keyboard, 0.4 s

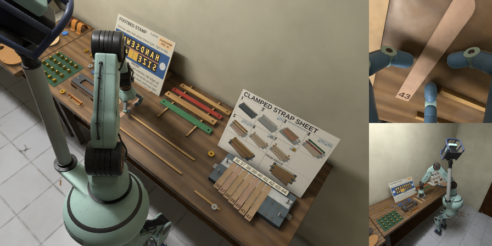R -282 1122 978, 0 100 1, 77 1 -64, 47, tips 0 -32 133, 27 16 133, -27 16 133. Base. Camera 1954, 0 79 61, 100 0 0

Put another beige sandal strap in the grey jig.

> d1 f11
